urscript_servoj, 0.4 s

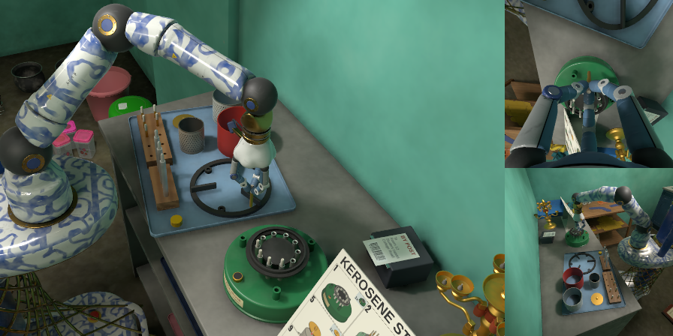R joints -20 41 -58 86 36 73 -32, 539 -142 210, -1 1 -100, 98 -18 -1, 2, tips 0 -9 146, 8 4 146, -8 5 146. Torso joints 571. Base. Camera 284 -960 1052, 22 70 -68, 96 -26 4
servoj([-0.3546, 0.7197, -1.0094, 1.5094, 0.6225, 1.2767, -0.5579])
rq_move(252)
set_thumb([0.000, -0.009, 0.146])
set_index([0.008, 0.004, 0.146])
set_middle([-0.008, 0.005, 0.146])
set_torso([0.571])
set_base([0.000, 0.000, 0.0000])

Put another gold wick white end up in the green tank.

servoj([0.0074, 0.9295, -0.9910, 1.0466, 0.7344, 1.4957, -0.4147])
rq_move(255)
set_thumb([0.000, 0.002, 0.139])
set_index([-0.007, -0.004, 0.136])
set_middle([0.007, -0.004, 0.136])
set_torso([0.572])
set_base([0.000, 0.000, 0.0001])
